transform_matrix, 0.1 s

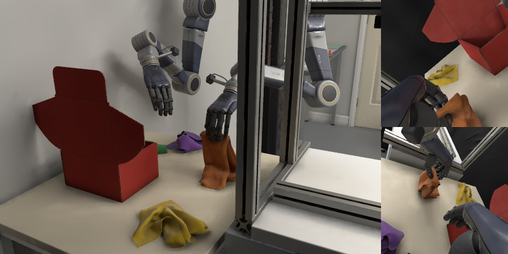R 436 -159 174, 0 0 -100, 57 82 0, 88, tips 15 -4 125, 21 99 126, 4 98 125, -13 99 122, -28 99 105. L 480 58 123, 23 -1 -97, -97 5 -23, 6, tips 16 -40 122, 21 -61 125, 4 -61 124, -12 -57 122, -28 -59 109. Base. Camera 1452 559 549, -81 -49 -34, -51 86 -3
right matrix: -0.819 0.573 0.001 0.436 0.573 0.819 -0.001 -0.159 -0.002 -0.001 -1.000 0.174; gripper: 0.088; thumb: 0.015 -0.004 0.125; index: 0.021 0.099 0.126; middle: 0.004 0.098 0.125; ring: -0.013 0.099 0.122; little: -0.028 0.099 0.105
left matrix: -0.052 -0.971 0.234 0.480 -0.999 0.051 -0.009 0.058 -0.004 -0.234 -0.972 0.123; gripper: 0.006; thumb: 0.016 -0.040 0.122; index: 0.021 -0.061 0.125; middle: 0.004 -0.061 0.124; ring: -0.012 -0.057 0.122; little: -0.028 -0.059 0.109
base: 0.000 0.000 0.000

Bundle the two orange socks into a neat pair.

right matrix: -0.819 0.573 0.001 0.436 0.573 0.819 -0.002 -0.159 -0.002 -0.001 -1.000 0.174; gripper: 0.087; index: 0.021 0.099 0.125
left matrix: -0.042 -0.958 0.284 0.463 -0.999 0.042 -0.005 0.055 -0.007 -0.284 -0.959 0.107; gripper: 0.000; thumb: 0.016 -0.043 0.121; index: 0.021 -0.057 0.123; middle: 0.004 -0.059 0.124
